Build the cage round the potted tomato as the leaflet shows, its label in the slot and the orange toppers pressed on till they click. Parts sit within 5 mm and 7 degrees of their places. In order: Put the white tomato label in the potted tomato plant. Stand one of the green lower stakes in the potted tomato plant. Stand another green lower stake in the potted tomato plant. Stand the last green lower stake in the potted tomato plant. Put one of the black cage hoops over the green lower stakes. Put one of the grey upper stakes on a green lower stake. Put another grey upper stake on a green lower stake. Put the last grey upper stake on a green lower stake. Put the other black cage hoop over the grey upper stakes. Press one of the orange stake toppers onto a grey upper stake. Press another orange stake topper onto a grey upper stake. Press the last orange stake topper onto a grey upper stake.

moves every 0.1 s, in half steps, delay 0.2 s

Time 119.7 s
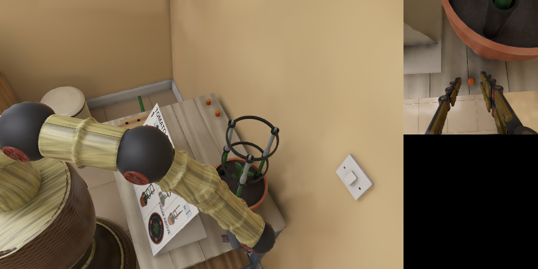C555 R541779338488594532594500534041e481635329

R497494501500500500500
hold
hold
hold
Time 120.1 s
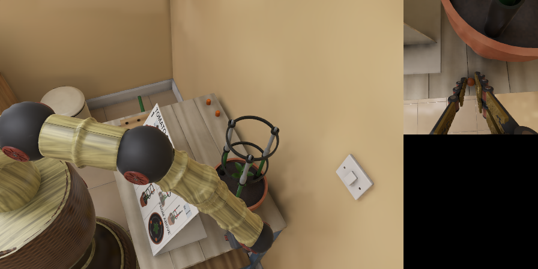C555 R541779338488594532594500534020e481635329

R498494499
R496482498
R497464497
R497434492
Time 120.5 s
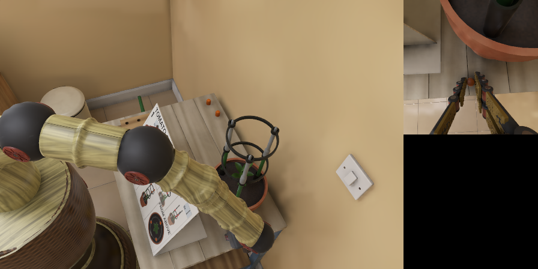C555 R541779338488594532594500534019e481635329

R500408491
R501388492
R503382493
R506378496
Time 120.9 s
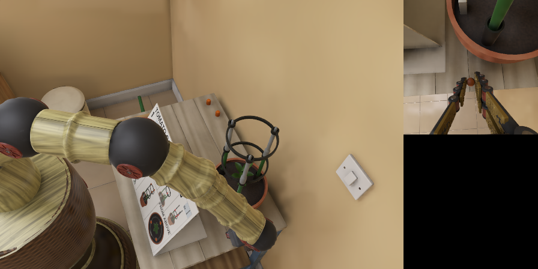C555 R541766337489594532594499534019e476622329

R508378497
R511376500
R510376502
R510376507
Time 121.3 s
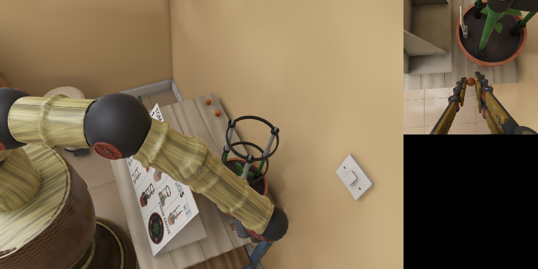C555 R543742336489594532594500534019e470608330

R509378509
R510378511
R511378514
R510378517
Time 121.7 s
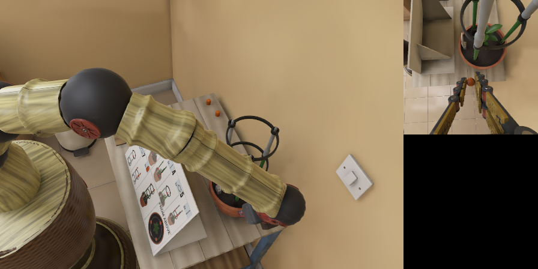C555 R546718337489594532594500534019e463597333

R506380520
R504380526
R500382530
R495384537
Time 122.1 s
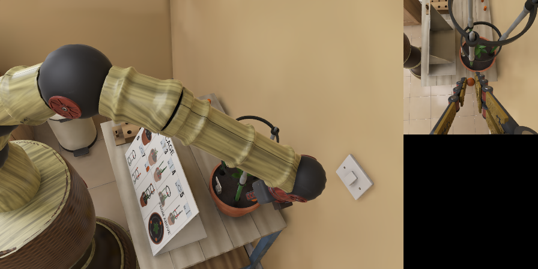C555 R548697340489594532594500534019e459591335

R488392543
R481414548
R474442548
R476478535
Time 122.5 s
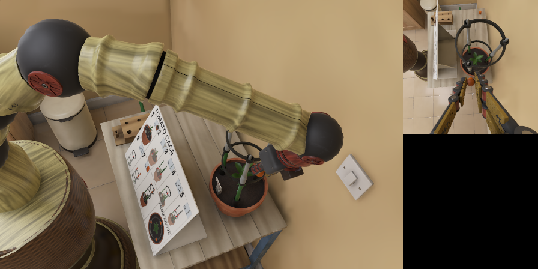C555 R547673348489594531594500534019e452582340

R485502519
R493512506
hold
hold
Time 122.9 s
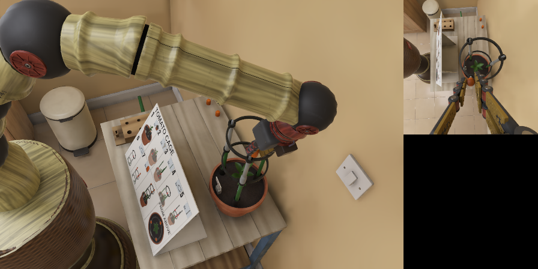C555 R544669355488594532594500534019e450580342

hold
hold
hold
R493498506
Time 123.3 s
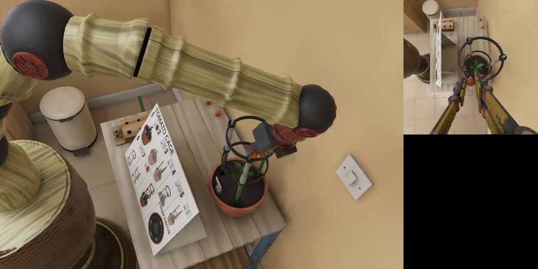C555 R544670354488594532594500534019e449580342

R491502511
R490512513
R491520509
R495524506
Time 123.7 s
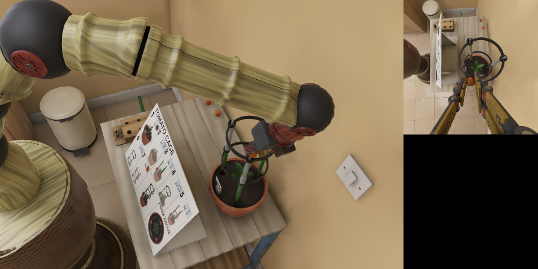C555 R543670356488594532594500534019e449579343

R497522503
R498518499
R496514498
R496512500
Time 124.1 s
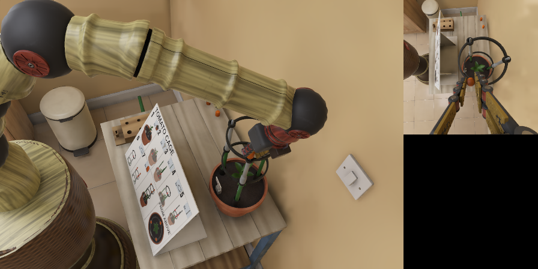C555 R543675357488594532594500534019e450580343

R496514500
R496520500
R497526501
R497526501
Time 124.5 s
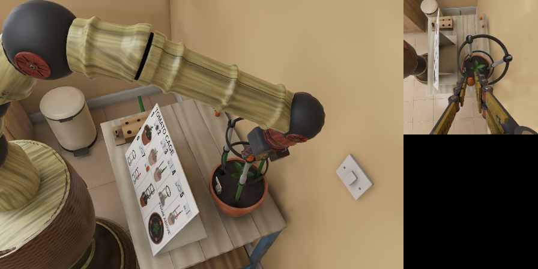C555 R543677357489594532594499534019e450581343

R495524502
R493520501499500502500
R493514501
R493508501
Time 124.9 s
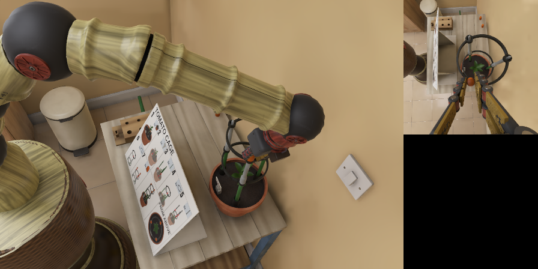C555 R543677357489594532594499534019e451581343

R492502503
hold
hold
hold
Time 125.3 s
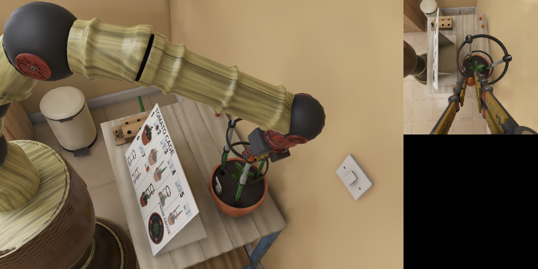C555 R543677357489594532594499534019e450581343

R494502499
hold
R497496501500500500500
hold
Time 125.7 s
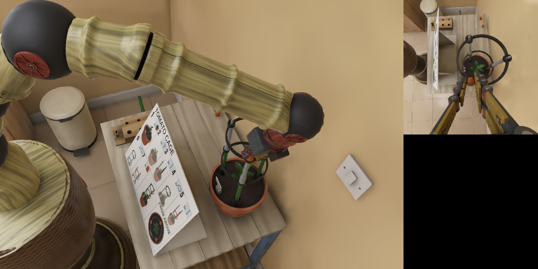C555 R543677357489594532594499534019e450581343

hold
hold
R494496499500500500529
hold
hold
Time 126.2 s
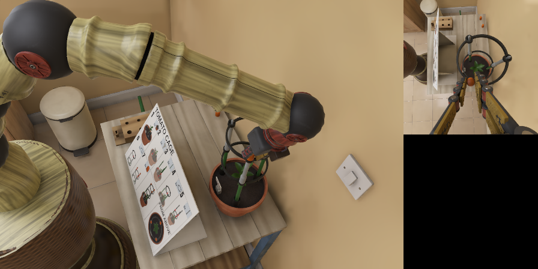C555 R543677357489594532594499534019e450580343

hold
hold
hold
hold
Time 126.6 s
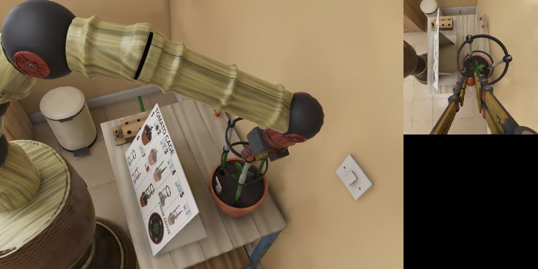C555 R543677357489594532594499534024e450580343

hold
hold
hold
hold
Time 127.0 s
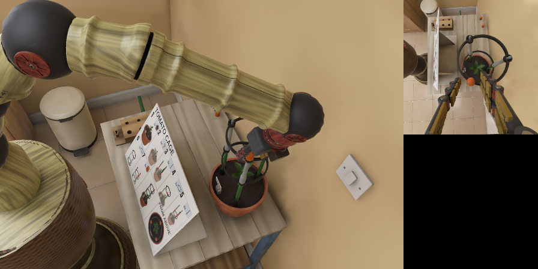C555 R543677357489594532594499534048e450580343

R497488501
R496478500
R493462506
R488452517
R480454546
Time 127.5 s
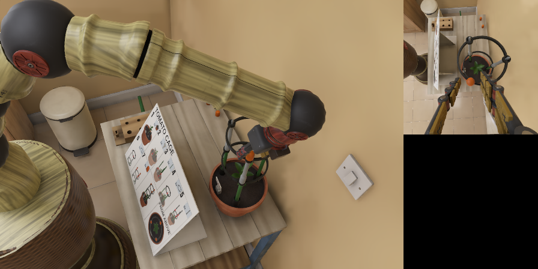C555 R543674357489594532594499534048e449579343

R470468578
R464488605498500499500
R467504614496500498500
R469518613495500498500
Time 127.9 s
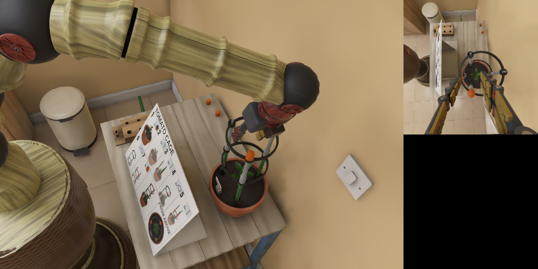C555 R538668371489594531594499534048e443575349

R473530610493500497500
R474540609494500495500
R476544608494500495500
R480550603494500493500
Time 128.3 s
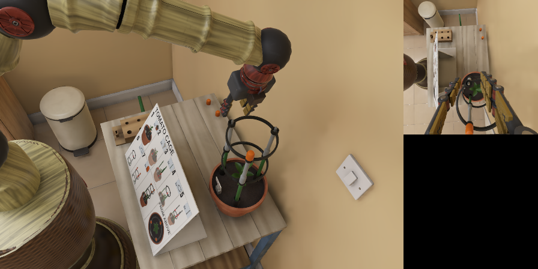C555 R533674394491596526594499534048e440574359

R483558602494500493500
R487564599496502494500
R488566595494502495500
R490572592494500495500
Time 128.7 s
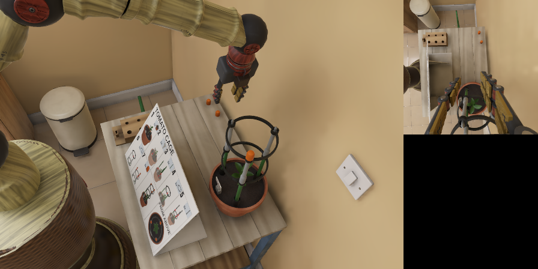C555 R530686415495598522594497534048e441577369

R492576591494500493500
R494580587494500493500
R494582583494502493500
R497584580494502495500
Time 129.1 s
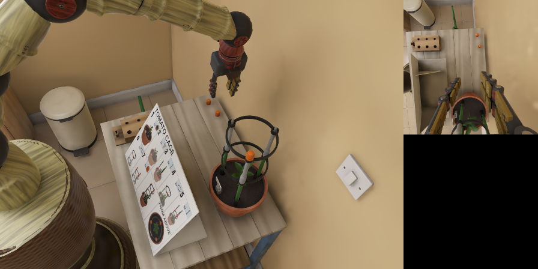C555 R529700431498599517594496534048e444582377

R498588578494500493500
R502592575494500493500
R501594571494500493500
R503594567494500493500
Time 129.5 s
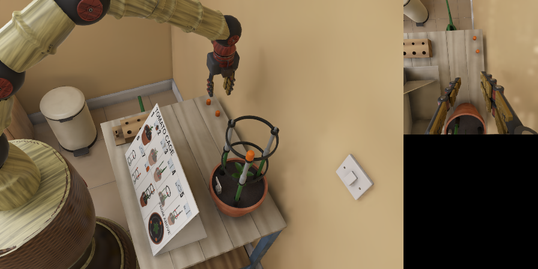C555 R529720449502599511594494534048e451596393

R505596563494500493500
R506600560494502493500
R509604554496502494500
R509606550496500494500
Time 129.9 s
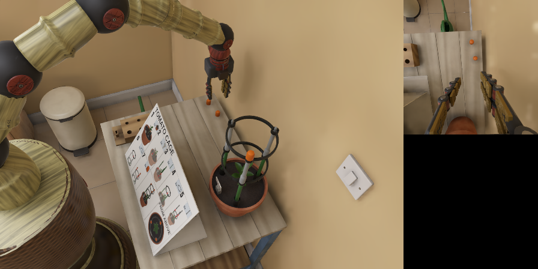C555 R530740463505600506594493534048e456611406

R510608542
R510602533499500497500
R509592519
R507566510
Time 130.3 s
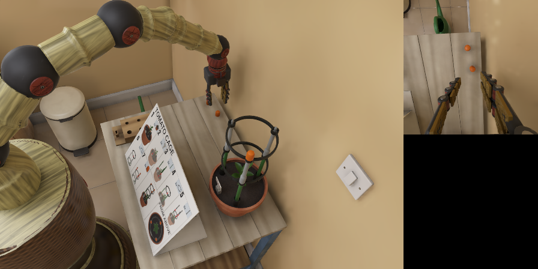C555 R531762472507600503593492535048e460631415

R504544502
R503520497
R500508496501500498500
hold
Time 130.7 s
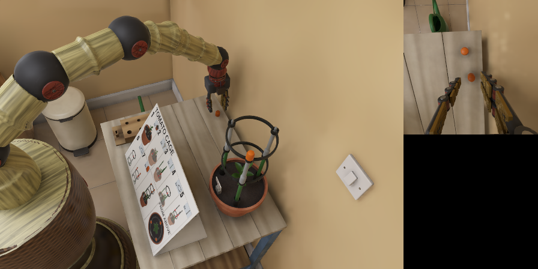C555 R532773474508600503593492535048e462640417

R501494498
hold
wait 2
R502496496
hold
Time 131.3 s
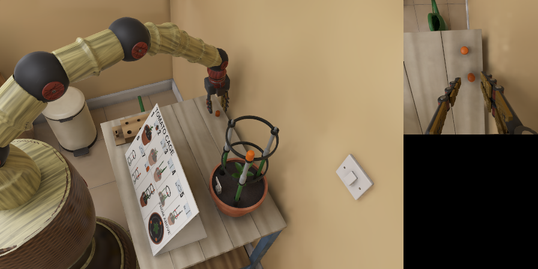C555 R532773474508600503593491535048e462640417

hold
hold
R500512500500500500460
R502526501500500500460
R502532501500500500460
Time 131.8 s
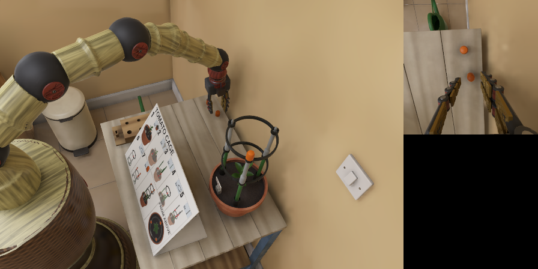C555 R533773473508600503593491535048e462641417

R503524499
R501510498500500500460
R497502497500500500460
hold
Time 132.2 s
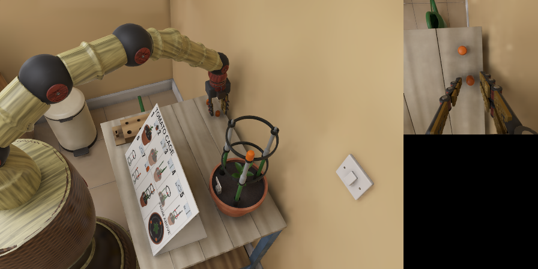C555 R534780474508600503593491535037e463646418

hold
hold
hold
hold
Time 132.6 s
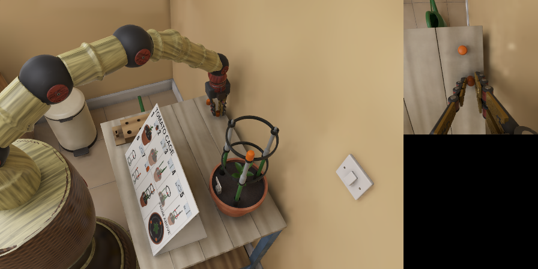C555 R533780474508600503593491535020e463646418

R499494497
R499482497
R497464497
R495434491
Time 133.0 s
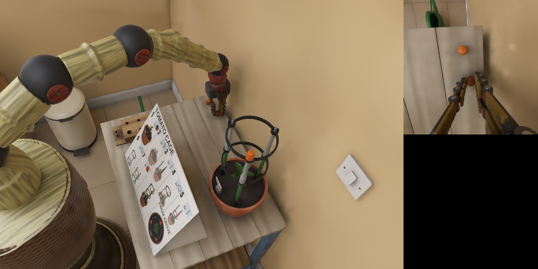C555 R533780474508600503593491535019e463645418

R493410482
R499390469
R503386458
R508388449498500504500
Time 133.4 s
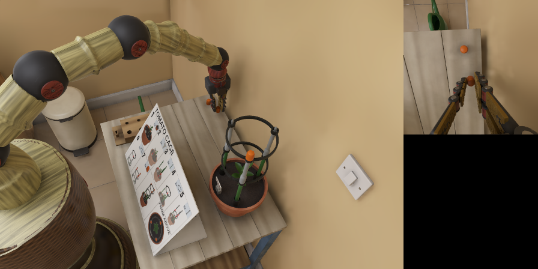C555 R533766472509600503593490535019e460631414

R510390443
R514392438498500504500
R516394435498500504500
R516398430498500505500
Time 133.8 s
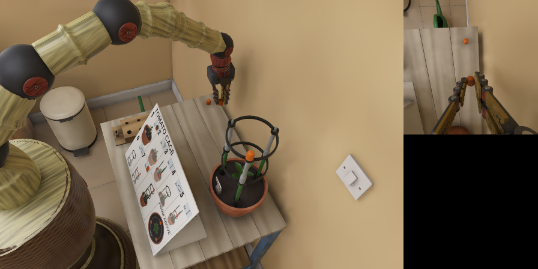C555 R534744462508600503593491535019e458614405

R516398429
R519400428
R523402425497500503500
R522406422
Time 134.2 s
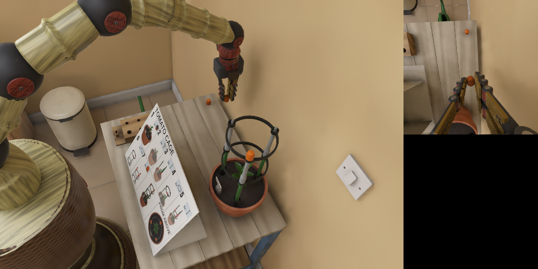C555 R538725449506600503594493535019e455602396

R524406421498500504500
R523408418498500504500
R527410416
R527414416498500504500
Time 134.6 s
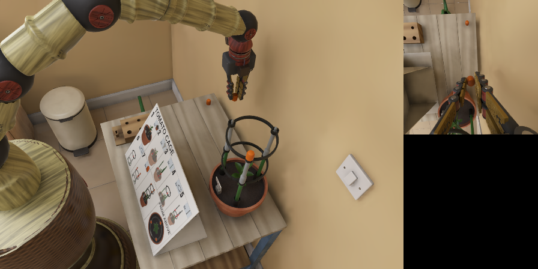C555 R543706433505600502594495535019e454593386

R527416414
R528420412497500503500
R529422410
R530426408497500503500
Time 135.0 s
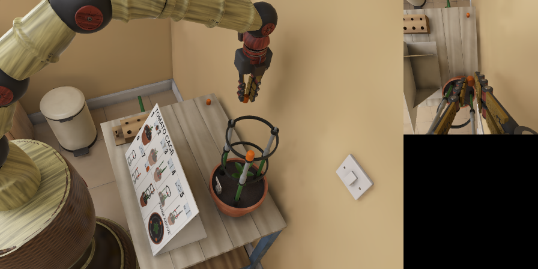C555 R549690416503600502594497535019e453588377

R531428406
R531434405
R532440403499500502500
R529456410
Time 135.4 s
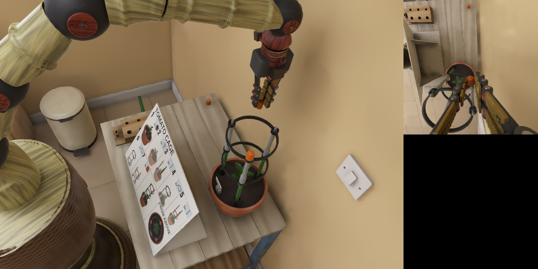C555 R556675398501600501594499535019e455586368

R528470423
R519492447
R509504469
R500506489
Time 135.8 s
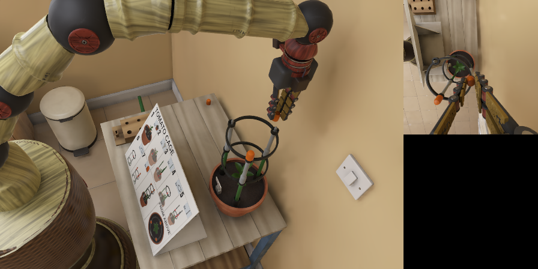C555 R562668381500600501594500535019e459588362

hold
hold
R496496498
hold
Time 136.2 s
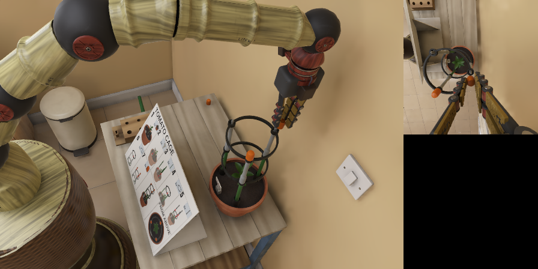C555 R564669378500600500594500535019e459588361

hold
R496496500
R492496503
hold
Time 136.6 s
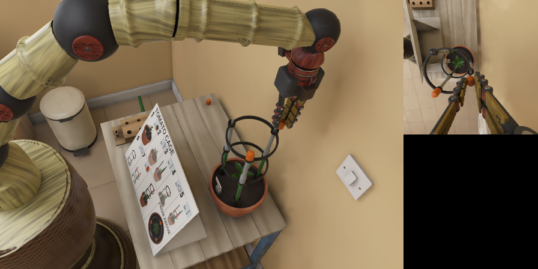C555 R564669378500600500594500535019e459588361

hold
hold
hold
R496500505
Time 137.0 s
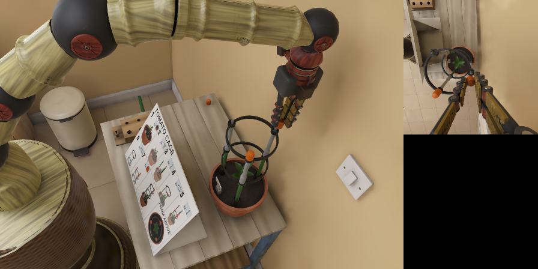C555 R563669378500600500594500535019e459588361

R493506510
R492516512
R493522510
R494526504
R496524500
